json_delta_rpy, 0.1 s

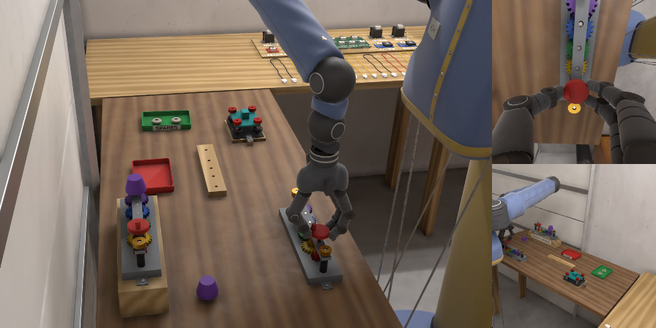R 507 241 103, -2 0 -100, -100 -1 2, 34, tips 0 -27 176, 15 30 178, -15 29 178. Base. Camera 884 1310 915, -17 -85 -50, -98 18 2

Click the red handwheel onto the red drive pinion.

{"arm": {"position": {"x": -0.6, "y": 0.0, "z": -2.0}, "grip": 0.13}}
